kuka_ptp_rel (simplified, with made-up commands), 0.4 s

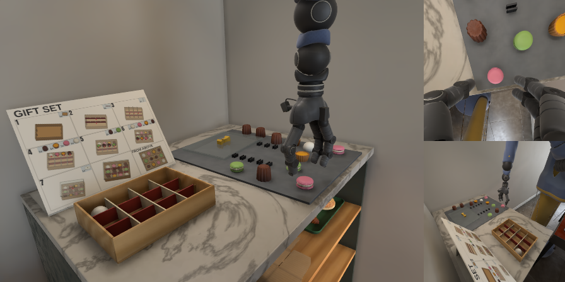R joints 11 140 -110 136 2 2 -125, -55 -687 944, 0 -1 -100, -94 -34 0, 78, tips 0 -51 176, 15 50 178, -15 49 178. Torso joints 727. Base. Camera 308 -107 1225, -18 -94 -30, -98 21 -6

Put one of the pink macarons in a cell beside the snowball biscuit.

PTP_REL {A1 1.72, A2 -3.72, A3 -1.68, A4 -1.02, A5 0.92, A6 -3.05, A7 0.12}
GRIP(53.1)
SET_thumb({thumb_x 0.0, thumb_y 10.2, thumb_z -0.9})
SET_index({index_x 0.0, index_y -8.5, index_z -0.9})
SET_middle({middle_x 0.0, middle_y -8.5, middle_z -0.9})
